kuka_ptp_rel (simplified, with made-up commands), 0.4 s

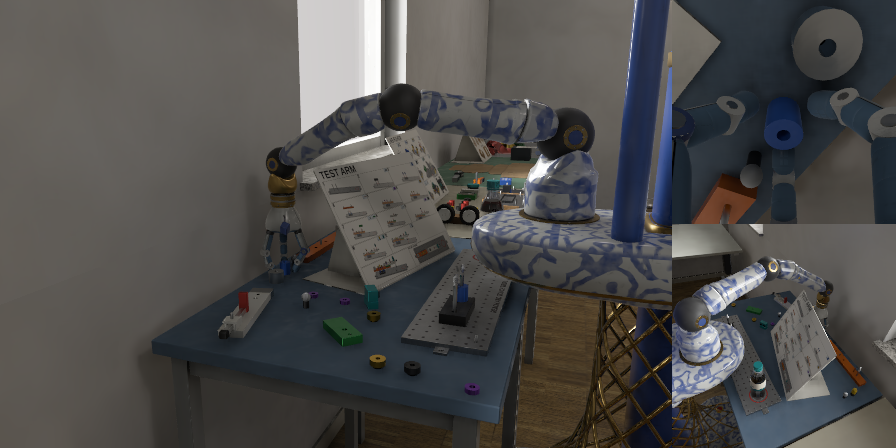R joints -24 75 -37 54 42 62 -10, 672 90 23, 1 0 -100, 100 1 1, 40, tips 0 -28 147, 24 14 147, -24 14 147. Torso joints 582. Base. Camera 32 1258 445, 38 -89 -24, -92 -39 -2

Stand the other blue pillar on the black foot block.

GRIP(25.3)
SET_thumb({thumb_x 0.0, thumb_y 7.7, thumb_z 0.0})
SET_index({index_x -7.3, index_y -3.6, index_z 0.2})
SET_middle({middle_x 7.0, middle_y -4.2, middle_z 0.1})
